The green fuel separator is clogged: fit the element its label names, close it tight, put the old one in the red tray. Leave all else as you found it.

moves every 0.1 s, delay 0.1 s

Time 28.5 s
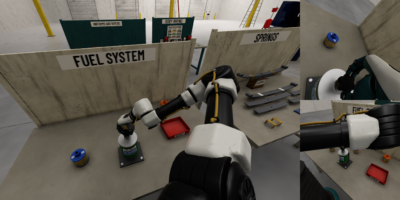C537 R467634356500600500404500529038t515519624i523573625m506571625r490542556l478541551e562549339

hold
hold
hold
R499496499500502500500
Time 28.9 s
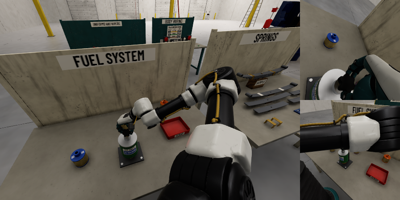C537 R467634357500600500404500529038t515519624i523572625m506571625r490542556l478541551e562549340

R500491499500504500500t502529492r500501500
R499484499500506500500
R499481498500507500500
R499482498500507499500
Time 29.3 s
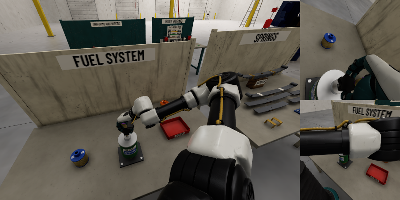C537 R467629356500600500407500536038t514519624i523572625m506571625r490543556l478541551e565554337

R499486498500506499500
R498492499
hold
hold
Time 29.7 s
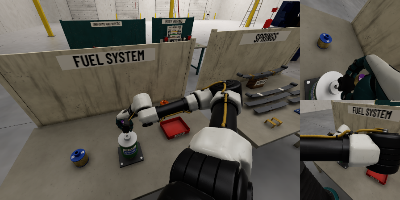C537 R467626356500600500409500540038t514519624i523572625m506571625r490543556l478541551e567558336

hold
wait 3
R498499499
hold
hold
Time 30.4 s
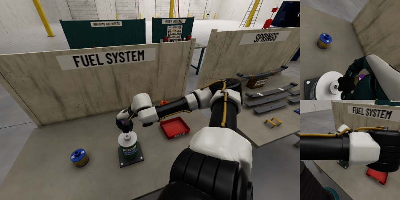C537 R467626356500600500409500540038t514519624i523572625m506571625r490543556l478541551e567557336

R504500513502500499500
R510502527505500496500
R518505542506500494500
R523507547506499492500e503522495
